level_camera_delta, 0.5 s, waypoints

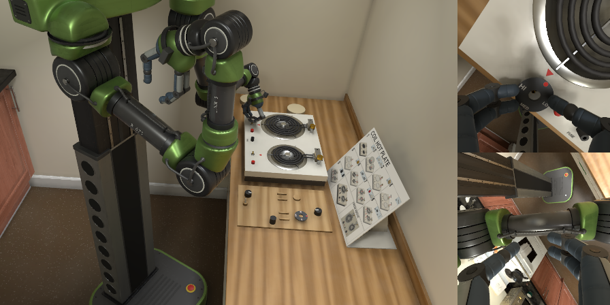R -128 451 798, -40 88 24, 75 47 -47, 40, tips 0 -29 145, 12 28 146, -12 28 146. L 187 1090 1660, -1 100 1, 62 2 -79, 36, tips 0 27 129, 12 -27 131, -12 -26 131. Base. Camera 2049, 4 62 79, 100 -6 0

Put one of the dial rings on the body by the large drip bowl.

R500500499500500500501t500500500i500500500m500500500 L498504504501499500485t500495498i500505499m500504499 B500500500
